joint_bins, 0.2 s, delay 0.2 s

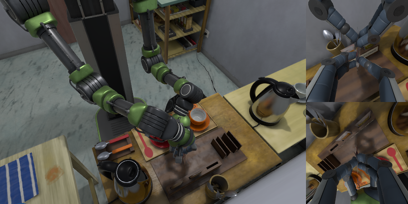R joints -29 40 72 29 -71 146, 647 172 200, 5 16 -99, -42 -89 -16, 0, tips 0 -6 145, 12 8 146, -12 8 146. L joints 10 2 108 48 -84 35, 629 191 151, 85 -14 -50, -33 -89 -32, 0, tips 0 10 144, 12 -8 145, -12 -6 146. Torso joints 576. Base. Camera 871 -9 865, -58 18 -80, 33 94 -3

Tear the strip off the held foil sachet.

128 128 128 128 128 128 0 128 128 128 128 128 128 128 128 128 128 128 128 128 128 128 0 128 128 128 128 128 128 128 128 128 128 128 128 128
